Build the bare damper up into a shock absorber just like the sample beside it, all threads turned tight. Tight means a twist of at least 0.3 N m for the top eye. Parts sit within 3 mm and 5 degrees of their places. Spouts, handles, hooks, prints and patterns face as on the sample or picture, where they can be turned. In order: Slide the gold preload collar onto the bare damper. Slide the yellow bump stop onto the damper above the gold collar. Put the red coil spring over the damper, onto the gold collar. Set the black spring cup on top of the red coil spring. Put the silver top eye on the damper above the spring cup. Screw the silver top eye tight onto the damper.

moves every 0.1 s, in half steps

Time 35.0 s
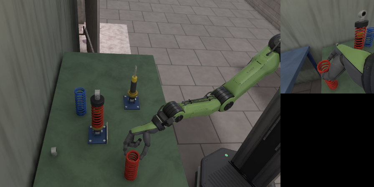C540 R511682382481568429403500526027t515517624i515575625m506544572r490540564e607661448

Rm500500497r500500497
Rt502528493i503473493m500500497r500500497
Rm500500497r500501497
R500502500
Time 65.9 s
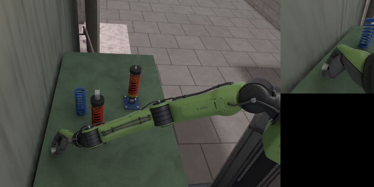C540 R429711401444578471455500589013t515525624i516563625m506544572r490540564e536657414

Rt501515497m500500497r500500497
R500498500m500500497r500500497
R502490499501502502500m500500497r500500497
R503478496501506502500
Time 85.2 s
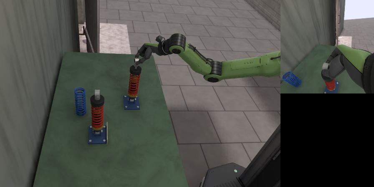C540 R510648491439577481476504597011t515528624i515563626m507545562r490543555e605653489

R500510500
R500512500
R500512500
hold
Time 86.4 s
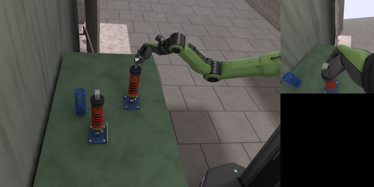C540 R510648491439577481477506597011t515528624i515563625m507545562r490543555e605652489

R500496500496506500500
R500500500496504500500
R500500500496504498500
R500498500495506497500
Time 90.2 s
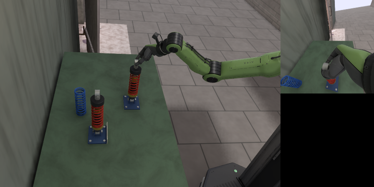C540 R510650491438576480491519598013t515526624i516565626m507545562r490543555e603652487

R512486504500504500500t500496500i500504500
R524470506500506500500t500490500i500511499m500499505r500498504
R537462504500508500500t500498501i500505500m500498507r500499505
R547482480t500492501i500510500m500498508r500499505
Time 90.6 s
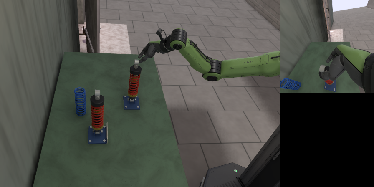C540 R515645492437576483496519598025t515519624i515574625m507543567r490542559e603651489

R552514453500498500500t500495500m500500506r500499506
R544542435501488498500m500501505r500499505
R535558426501480498500r500499504
R532564424500476500500
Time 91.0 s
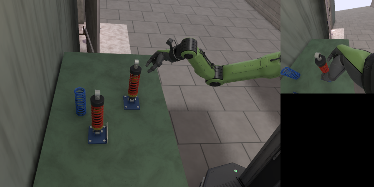C540 R524650481438576480490518598032t515514624i515580626m507543573r490541565e609659487

R531564421498474499500
R527560419498470499500
R525558418500468500500
R526558417500466500500
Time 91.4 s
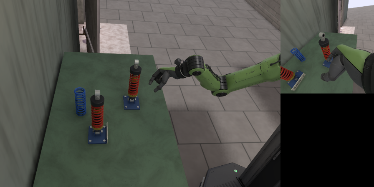C540 R531666462445576466468518593033t515514624i515580626m507544574r490540566e619671482

R526558417498466499500
R526558417498466499500
R525556416500466500500
R525556416500464500500
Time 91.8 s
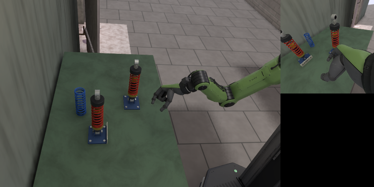C540 R538678444456576452445519581033t515514624i515580626m507544574r490540566e628680473

R525556416500466500500
R526556414500468500500
R525554416500468500500
R522548425500472500500
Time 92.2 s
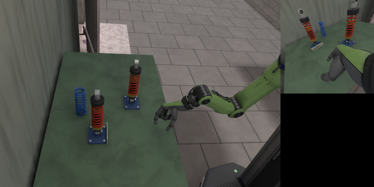C540 R543690425469576443426519565033t515514624i515580626m507544574r490540566e637686462

R518540437500478500500
R513528455498486499500
R509518471498492499500
R505508487500496500500
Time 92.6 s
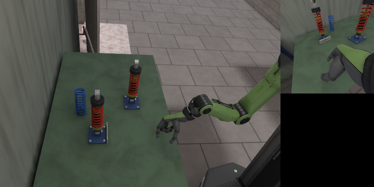C540 R547697415476576439419519556033t515514624i515580626m507544574r490540566e642688455

hold
R501500498
hold
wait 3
R497500501
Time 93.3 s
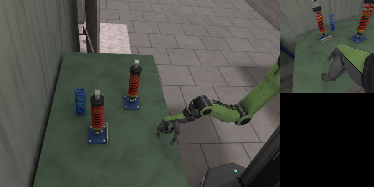C540 R547697414477576439419519555033t515514624i515580626m507544574r490540566e642688454

hold
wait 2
R500498500
R500492500e500492500
R500482500e500482500
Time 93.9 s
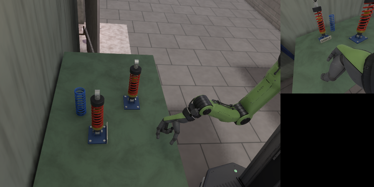C540 R546696415477576439419519555033t515514624i515580626m507544574r490540566e642687454

R501474498e502474501
R501468498e502466501
R500460500e500460500
R500452500e498458499
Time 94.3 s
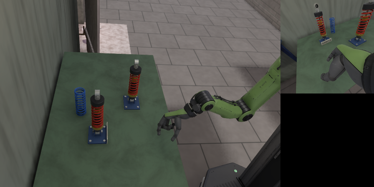C540 R547689414477576439419519555033t515514624i515580626m507544574r490540566e642680454

R500448500e496458500
R500454500e498458499
R500458500e500458500
R500458500e500458500
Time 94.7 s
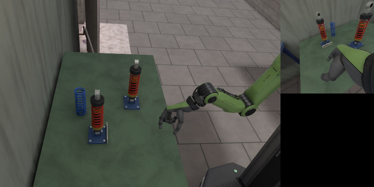C540 R546678415476576439419519555033t515514624i515580626m507544574r490540566e641671454

R500458500e500460500
R501462498e502460501
R501460498e502460501
R502462501e502460501
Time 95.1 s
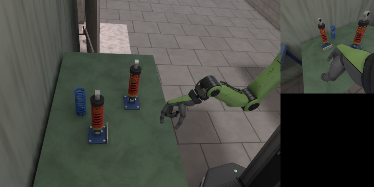C540 R547670414477576439419519555033t515514624i515580626m507544574r490540566e641662454

R500462500e502460501
R500460500e500460500
R500458500e500460500
R500460500e500460500
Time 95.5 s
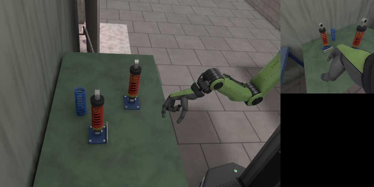C540 R547661415476576439419519555033t515514624i515580626m507544574r490540566e641653454

R500460500e500460500
R501460498e500460500
R501462498e502460501
R500460500e500460500
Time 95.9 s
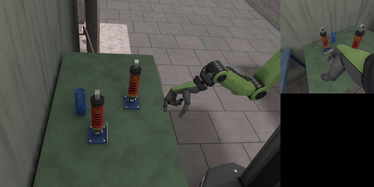C540 R547652414477576439419519555033t515514624i515580626m507544574r490540566e641644454

R500458500e500460500
R500458500e500460500
R500462500e500460500
R500462500e502460501
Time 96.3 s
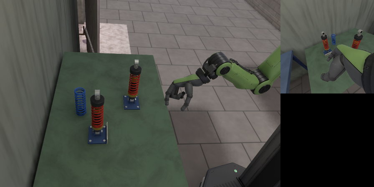C540 R547643415476576439419519555033t515514624i515580626m507544574r490540566e641635454

R500460500e500460500
R500460500e500460500
R500460500e500460500
R501462498e502460501
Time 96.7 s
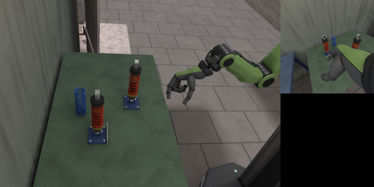C540 R547634415476576439419519555033t515514624i515580626m507544574r490540566e641626454

R501464498e503460499
R500470500e504460500
R500478500e504470502
R500488500e502486501
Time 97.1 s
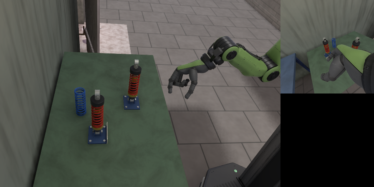C540 R547628415477576439419519555033t515514624i515580626m507544574r490540566e642618454

hold
hold
B502500498
B508500489
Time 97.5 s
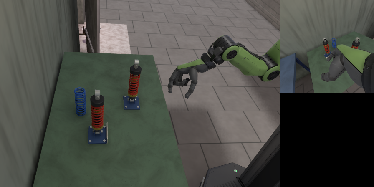C540 R546627415476576439419519555033t515514624i515580626m507544574r490540566e642618454

B517500475
R496502500 B528499461
R493504501 B537498448
B544498439
